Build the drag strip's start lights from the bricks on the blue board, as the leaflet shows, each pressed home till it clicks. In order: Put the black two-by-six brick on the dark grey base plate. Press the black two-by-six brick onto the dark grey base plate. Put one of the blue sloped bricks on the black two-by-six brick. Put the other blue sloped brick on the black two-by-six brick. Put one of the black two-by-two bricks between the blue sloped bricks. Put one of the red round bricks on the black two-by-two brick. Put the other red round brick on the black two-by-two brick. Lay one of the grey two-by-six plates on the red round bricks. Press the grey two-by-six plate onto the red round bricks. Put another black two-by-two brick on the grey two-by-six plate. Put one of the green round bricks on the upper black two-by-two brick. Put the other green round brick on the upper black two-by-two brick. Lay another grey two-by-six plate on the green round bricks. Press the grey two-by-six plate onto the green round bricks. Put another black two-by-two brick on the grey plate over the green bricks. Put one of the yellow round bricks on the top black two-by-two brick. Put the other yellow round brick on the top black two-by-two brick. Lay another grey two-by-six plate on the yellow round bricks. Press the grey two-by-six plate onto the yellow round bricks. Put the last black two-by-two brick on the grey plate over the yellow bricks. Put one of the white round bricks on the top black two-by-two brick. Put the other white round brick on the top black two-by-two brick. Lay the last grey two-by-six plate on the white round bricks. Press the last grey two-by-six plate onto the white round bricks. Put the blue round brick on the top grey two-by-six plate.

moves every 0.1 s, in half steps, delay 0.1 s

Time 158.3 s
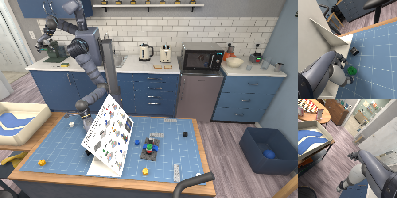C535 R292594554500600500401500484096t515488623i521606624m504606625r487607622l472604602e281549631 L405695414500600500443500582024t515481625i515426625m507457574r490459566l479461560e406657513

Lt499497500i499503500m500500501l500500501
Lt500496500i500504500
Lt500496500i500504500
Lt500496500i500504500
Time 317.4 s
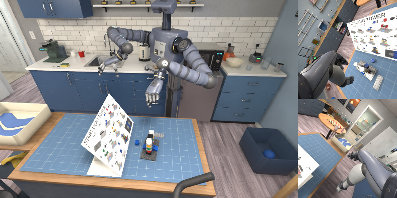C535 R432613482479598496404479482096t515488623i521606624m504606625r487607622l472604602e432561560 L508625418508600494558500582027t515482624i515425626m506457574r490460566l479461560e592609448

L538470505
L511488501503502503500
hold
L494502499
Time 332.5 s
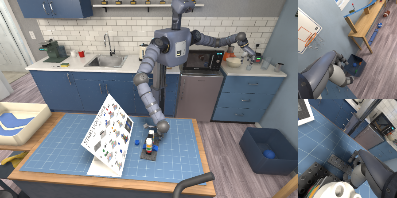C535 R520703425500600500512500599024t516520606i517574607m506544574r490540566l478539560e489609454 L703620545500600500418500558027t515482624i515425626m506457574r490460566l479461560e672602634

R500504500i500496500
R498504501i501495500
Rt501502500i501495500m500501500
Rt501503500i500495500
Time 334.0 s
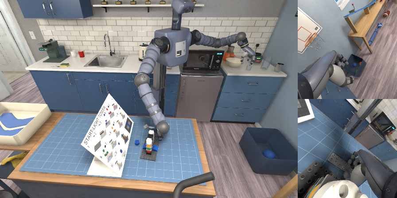C535 R521704425500600500512500599016t516525607i518567608m506544569r490541562l479540556e490610454 L703620545500600500418500558027t515482624i515425626m506457574r490460566l479461560e672602634

R498484501
R498474501t501508497i502490496m500500498r500501498l500500499
R498470501t500507497i502491496m500500497r500501498l500501498
R500480500t500505497i502492497r500501497
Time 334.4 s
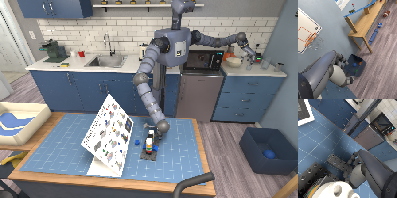C535 R520701425500600500512500599016t517525607i517567608m506544567r490541560l478541554e488608454 L703620545500600500418500558027t515482624i515425626m506457574r490460566l479461560e672602634

R500492500i501493497m500501497l500501498
Rr499501498
hold
hold
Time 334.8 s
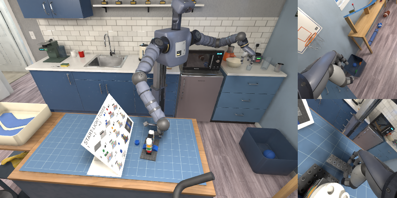C535 R520699425500600500512500599016t517525607i518567608m506545564r490542557l478542552e486607454 L703620545500600500418500558027t515482624i515425626m506457574r490460566l479461560e672602634

hold
Re495516507
Re492526512
Re493526513
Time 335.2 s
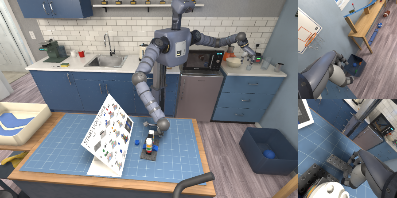C535 R520699425500600500512500599016t517525607i518567608m506545563r490543557l478542552e486608454 L703620545500600500418500558027t515482624i515425626m506457574r490460566l479461560e672602634

Re494524512
Re496524511
Re497526513
Re498528514
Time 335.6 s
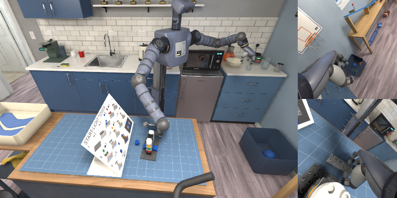C535 R520699425500600500512500599016t517525607i518567608m506545563r490543557l478542552e485614457 L703620545500600500418500558027t515482624i515425626m506457574r490460566l479461560e672602634

Re500530516
R500500500t498505498i501492497m500500499r500500499l500500499e501528514
Re504528515
Re506528513
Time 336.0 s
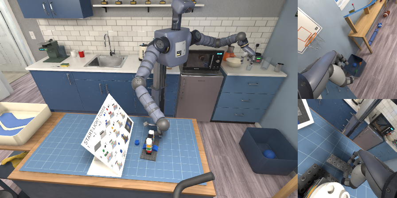C535 R520699425500600500512500599016t517525607i518567608m506545563r490543556l478542551e484620460 L703620545500600500418500558027t515482624i515425626m506457574r490460566l479461560e672602634

hold
hold
hold
hold
R507472497497504503500
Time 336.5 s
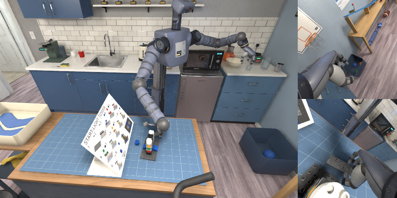C535 R520699425500600500512500599016t515525607i517567608m506545562r490543556l478542551e485623462 L703620545500600500418500558027t515482624i515425626m506457574r490460566l479461560e672602634

R521444494497512505500
R549430484493528511500
R577430474490546516500
R595438462488560520500
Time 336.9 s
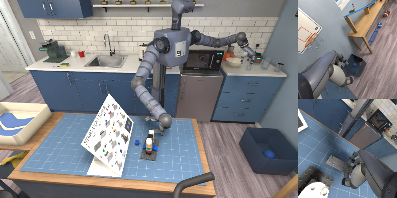C535 R525689423496600497522504597016t515525607i517567608m506545562r490543556l478542551e484620461 L703620545500600500418500558027t515482624i515425626m506457574r490460566l479461560e672602634

R599450454489568522500
R574458443493568513500
R541462433494566502500t501507497i502491496l501500500
R500464423494562489500t501508496i502489495
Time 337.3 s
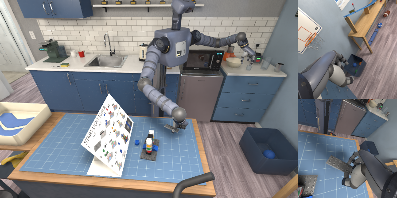C535 R544677413480598496563516576016t515525607i517567608m506545562r490543556l478542551e495619456 L703620545500600500418500558027t515482624i515425626m506457574r490460566l479461560e672602634

R462466415491558476500t501510495i502488494
R426468418487558472500t501511495i502487494
R405466430487560474500t501513494i502486493
R391462454491560482500i502485493
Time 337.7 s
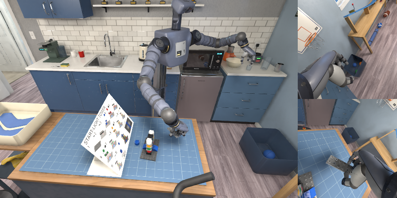C535 R538670396492600498591508540016t516525607i518567608m506545562r490543556l478542551e491616456 L703620545500600500418500558027t515482624i515425626m506457574r490460566l479461560e672602634

R384460480497558490500
R385462500502552496500t501511495i502487494
R394470511506546501500t501510495i502488494r500501500
R420486513506534501500t500511495i502487494
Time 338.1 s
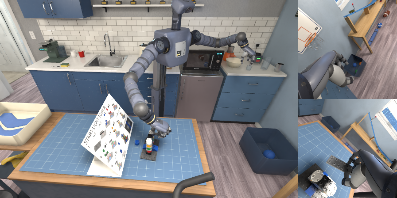C535 R514662390500600496600500497016t516525607i517567608m506545562r490543556l478542551e469610465 L703620545500600500418500558027t515482624i515425626m506457574r490460566l479461560e672602634

R448504509504522499500t501513494i503485493
R474510503503512500500t500512495i502487494
Rt500507497i501491496
Rt500505497i500492497
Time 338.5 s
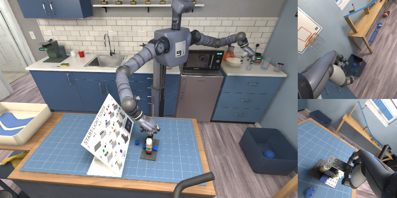C535 R502661392499600499598500478016t516525607i518567608m506545562r490543556l478542551e459605470 L703620545500600500418500558027t515482624i515425626m506457574r490460566l479461560e672602634

hold
hold
hold
R498500501
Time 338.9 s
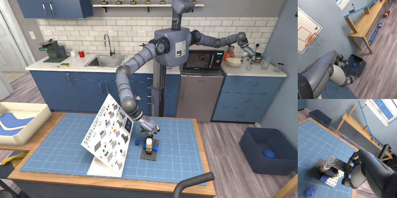C535 R502661392499600499598501478016t516525607i517567609m506545562r490543556l478542551e459605470 L703620545500600500418500558027t515482624i515425626m506457574r490460566l479461560e672602634

R498502501
hold
R500500503
hold
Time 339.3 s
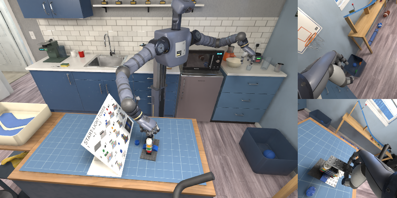C535 R501661392499600499598501478016t516525607i517567609m506545562r490543556l478542551e459605470 L703620545500600500418500558027t515482624i515425626m506457574r490460566l479461560e672602634

hold
hold
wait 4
R502498499
hold
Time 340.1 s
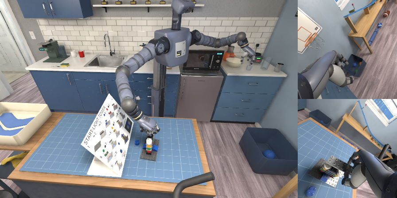C535 R501661393499600499598501478016t516525607i517567609m506545562r490543556l478542551e459605471 L703620545500600500418500558027t515482624i515425626m506457574r490460566l479461560e672602634

hold
hold
R496522495515500493500
R497544493527498486500
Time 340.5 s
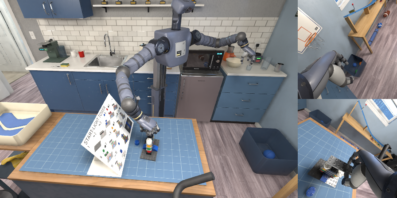C535 R501661392499600500598501478016t516525607i517567609m506545562r490543556l478542551e459605470 L703620545500600500418500558027t515482624i515425626m506457574r490460566l479461560e672602634

R505550491530496483500t500506497i502491496
R506542495521496491500t500505497i502492496
R506530501t500506497i502491496
R500518503t499505497i501492496
